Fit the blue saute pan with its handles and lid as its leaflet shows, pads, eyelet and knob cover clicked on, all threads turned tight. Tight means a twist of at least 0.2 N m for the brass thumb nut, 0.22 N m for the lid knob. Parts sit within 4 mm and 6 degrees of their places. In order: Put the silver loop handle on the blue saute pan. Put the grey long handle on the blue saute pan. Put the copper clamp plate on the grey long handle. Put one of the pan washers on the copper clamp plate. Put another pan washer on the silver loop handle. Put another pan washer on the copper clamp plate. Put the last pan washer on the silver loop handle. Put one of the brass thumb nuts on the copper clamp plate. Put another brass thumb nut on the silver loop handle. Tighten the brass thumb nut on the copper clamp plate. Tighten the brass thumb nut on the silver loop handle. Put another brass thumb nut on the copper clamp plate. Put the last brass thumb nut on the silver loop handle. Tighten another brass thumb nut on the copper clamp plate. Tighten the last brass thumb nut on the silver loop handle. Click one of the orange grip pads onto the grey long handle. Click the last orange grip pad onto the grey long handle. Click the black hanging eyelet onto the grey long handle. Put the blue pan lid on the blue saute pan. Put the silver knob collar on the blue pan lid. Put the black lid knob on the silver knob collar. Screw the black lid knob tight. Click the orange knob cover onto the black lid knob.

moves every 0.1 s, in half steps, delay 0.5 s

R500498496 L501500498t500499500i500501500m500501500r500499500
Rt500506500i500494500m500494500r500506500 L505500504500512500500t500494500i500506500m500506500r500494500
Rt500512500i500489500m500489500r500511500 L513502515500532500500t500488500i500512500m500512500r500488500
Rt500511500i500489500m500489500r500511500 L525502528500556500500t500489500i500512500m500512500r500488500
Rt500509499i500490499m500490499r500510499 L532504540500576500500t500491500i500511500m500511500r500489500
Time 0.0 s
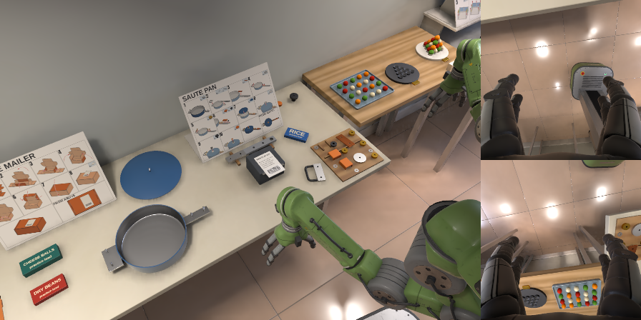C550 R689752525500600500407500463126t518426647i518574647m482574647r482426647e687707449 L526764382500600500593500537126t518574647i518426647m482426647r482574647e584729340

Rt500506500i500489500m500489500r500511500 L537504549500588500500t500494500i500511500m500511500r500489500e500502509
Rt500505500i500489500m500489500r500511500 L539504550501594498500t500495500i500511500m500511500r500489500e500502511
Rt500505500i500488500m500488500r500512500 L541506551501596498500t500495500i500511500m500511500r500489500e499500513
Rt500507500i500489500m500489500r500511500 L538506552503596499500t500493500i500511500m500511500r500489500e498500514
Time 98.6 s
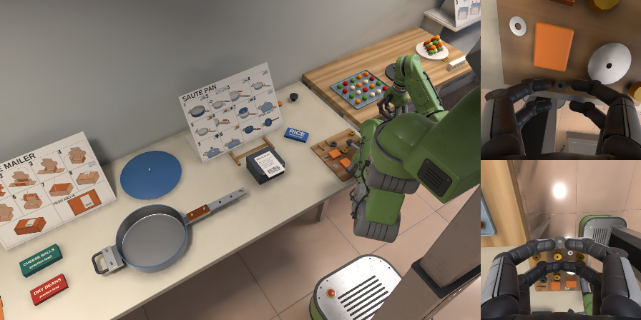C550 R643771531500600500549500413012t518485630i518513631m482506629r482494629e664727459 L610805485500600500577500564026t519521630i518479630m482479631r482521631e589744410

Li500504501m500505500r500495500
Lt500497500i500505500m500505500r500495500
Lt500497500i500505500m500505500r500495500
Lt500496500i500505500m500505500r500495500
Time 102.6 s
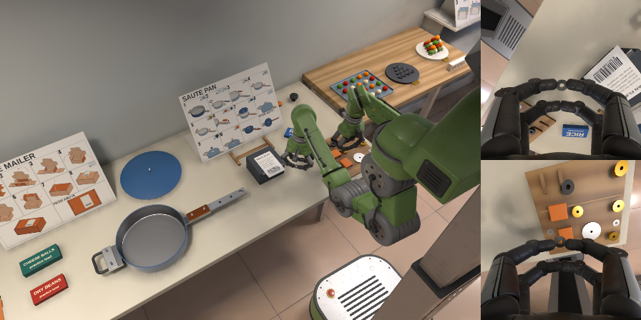C550 R591776494501600500592499540012t518485630i518513631m482506629r482494629e653728451 L541778475501600500404501529011t519514631i518487631m482494630r482506630e575738410

R414506438498428504500 L411500439499424502500
R414506438498428504500 L411498439499424502500
R415508439499430502500 L411498439499424502500
R420506443499434502500 L413498440500426500500
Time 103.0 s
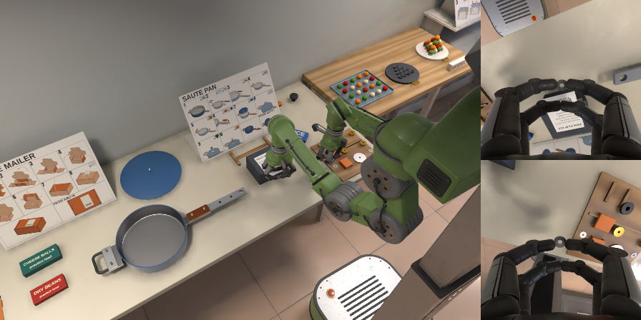C550 R572778481501600500559499581012t518485630i518513631m482506629r482494629e643726450 L522778463501600500403501474011t519514631i518487631m482494630r482506630e570738407

R435504454498446504500 L413496440500426500500
R455502467498462504500 L413498440497426501500
R479500484499480502500 L413498440497426501500
L415498441499424502500
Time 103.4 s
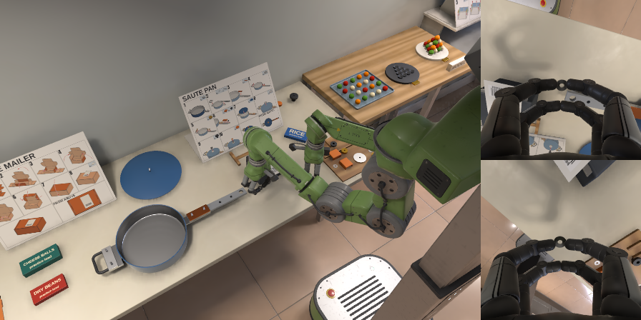C550 R553780468501600500511499599012t518485630i518513631m482506629r482494629e629723449 L502779450500600500432501427011t519514631i518487631m482494630r482506630e563738407

L417500444498424504500
L423506447498428504500
R502498501499500502500 L438512457499438502500
L458516471501450503500
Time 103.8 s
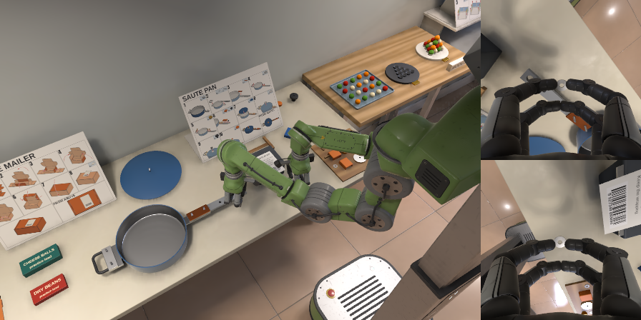C550 R541781459501600500476500597012t518485630i518513631m482506629r482494629e617718447 L483779438501600500480500402011t519514631i518487631m482494630r482506630e551738407

L482510486501472503500
L497502497
L504498500499500502500
hold
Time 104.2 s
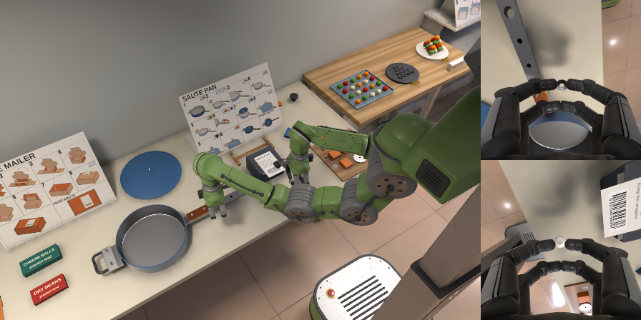C550 R540781459501600500475500597012t518485630i518513631m482506629r482494629e617718446 L465780426501600500533499406011t519514631i518487631m482494630r482506630e537737405

L504498500499500502500
hold
R503500497
R505500498
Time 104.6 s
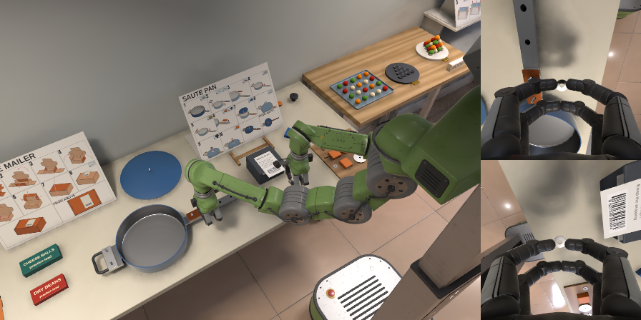C550 R540781459500600500474500597012t518485630i518513631m482506629r482494629e617718447 L461782424501600500550500413011t519514631i518487631m482494630r482506630e533737404

hold
hold
hold
hold
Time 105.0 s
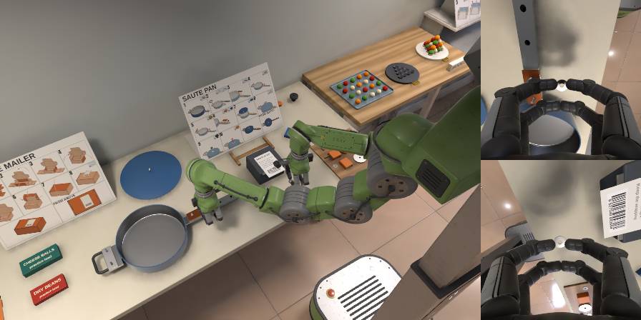C550 R540781459500600500474500597012t518485630i518513631m482506629r482494629e617718447 L461782424500600500550500413011t519514631i518487631m482494630r482506630e534737404

B500503500
B502509500
L501498498 B504517500
B505524500
B506531500
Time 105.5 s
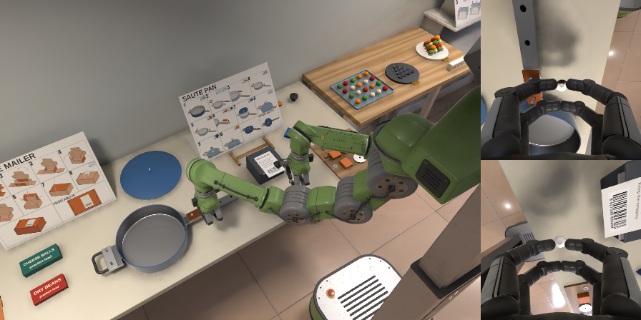C550 R541781459500600500474500597012t518485630i518513631m482506629r482494629e617718447 L461782424500600500550500413011t519514631i518487631m482494630r482506630e534737404

B508536500
R501498498 B509541500
B510546500
B511550500
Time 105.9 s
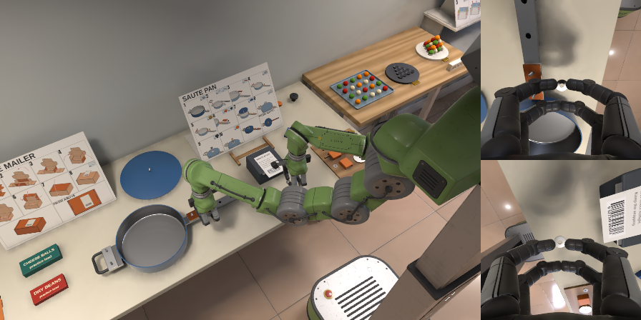C550 R537781458500600500474500597012t518485630i518513631m482506629r482494629e613718446 L457782423500600500550500413011t519514631i518487631m482494630r482506630e530737403

B512553500
Ri500493496 B512555500
B512557500
B512558500
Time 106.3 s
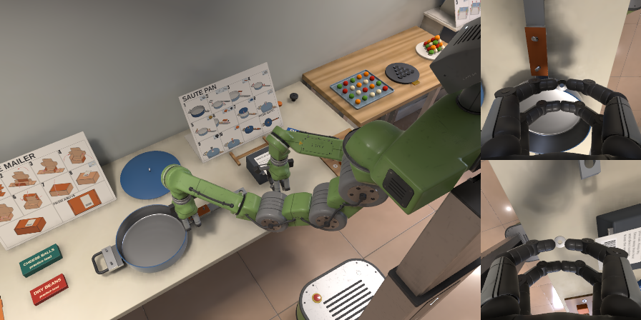C550 R520781453500600500474500597012t518485630i518513631m482506629r482494629e599718441 L441782418500600500550500413011t519514631i518487631m482494630r482506630e516737399

Lt500495497i500505498 B513558500
B512555500
B512553500
B511551499
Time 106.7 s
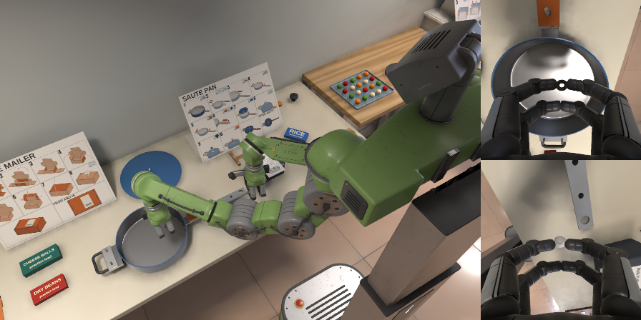C550 R498781447500600500474500597012t518485631i518513630m482506629r482494629e578718435 L419782412500600500550500413011t519514631i518487631m482494630r482506630e494737393

B510547499
B509542500
B508537501
B507531500
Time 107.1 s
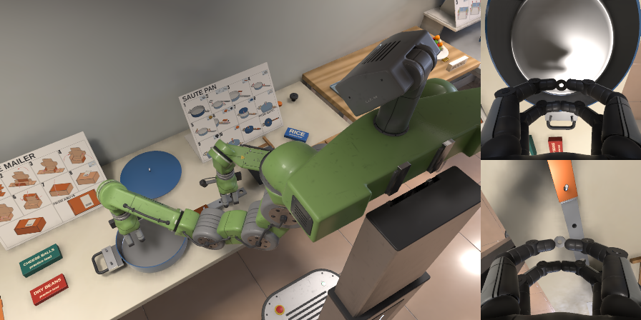C550 R475781440500600500474500597012t518485631i518513630m482506629r482494629e554718428 L395783404500600500550500413011t519513631i518487631m482494630r482506630e471737386

B506525500
B504518500
B502511500
Li500507497
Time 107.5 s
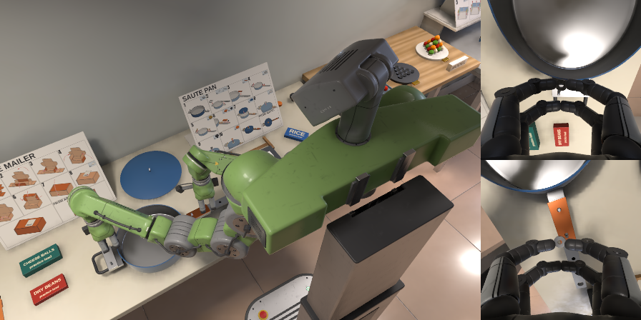C550 R456781435500600500475500597012t518485631i518513630m482506629r482494629e535718423 L376783399500600500550500413011t519513631i518487631m482494630r482506630e451737380

hold
hold
hold
hold
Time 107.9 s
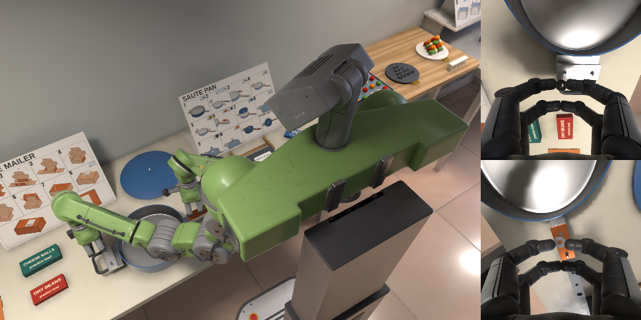C550 R446781432500600500475500597012t518485631i518513630m482506629r482494629e524718419 L366783397500600500550500413011t519513631i518487631m482494630r482506630e440737377

R498502499 L498502499
R499514502 L499512502
R499524506 L501522503
R500520504t500504498i500494497 L503518503
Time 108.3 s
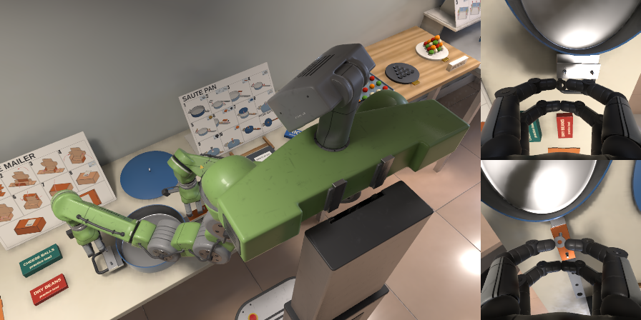C550 R447781432500600500475500597012t518485631i518513630m482506629r482494629e523718419 L367782397500600500550500413011t519513631i518487632m482494630r482506630e439737377

R502508501 L504508502
R503502499
L503500499
R503500499
